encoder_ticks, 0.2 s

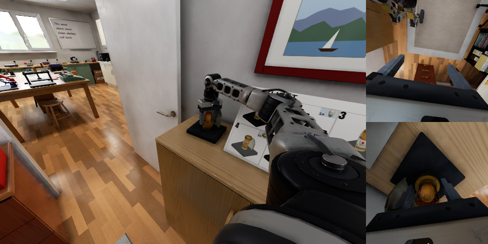R joints 78 76 -70 66 -96 96 -163, 418 -582 67, 1 0 -100, 47 88 0, 68. L joints 22 140 16 98 -31 115 -160, 226 335 408, 0 0 -100, 0 100 0, 110. Torso joints 420. Base. Head -46 30. Camera 103 -65 403, 60 -62 -50, -72 -70 0
2937,2912,1248,2793,955,3139,192,68,2294,3637,2236,3161,1691,3356,222,110,420,0,0,2048,1526,2390

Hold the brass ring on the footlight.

2937,2912,1248,2793,955,3139,198,45,2294,3638,2236,3161,1691,3356,222,110,420,0,0,2048,1526,2390
